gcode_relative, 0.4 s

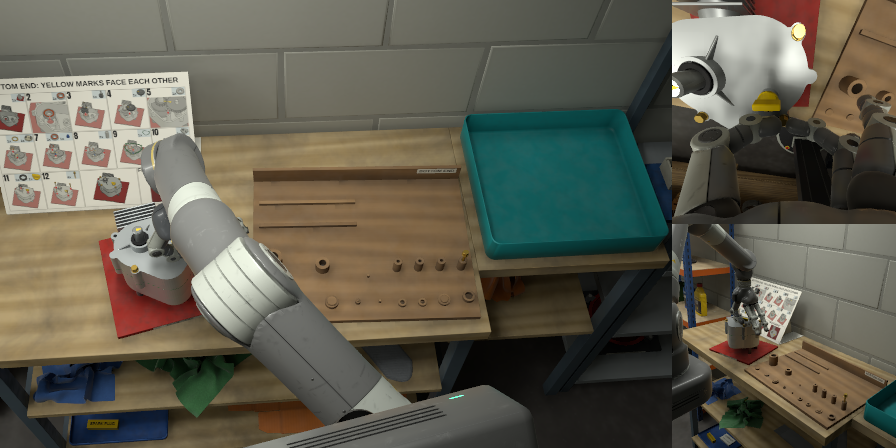R 621 292 168, 0 0 -100, 6 -100 0, 4, tips 0 -15 157, 30 102 173, 0 13 160, -30 103 172. Base. Camera -160 240 1441, 52 -15 -84, -21 -98 4

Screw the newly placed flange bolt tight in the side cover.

G91 G1 X-0.3 Y0.7 Z-0.4 A-0.1 B0.0 C42.2 S11.3
M100 (thumb) 0.0 -2.9 -0.2
M100 (middle) 0.0 2.6 0.1
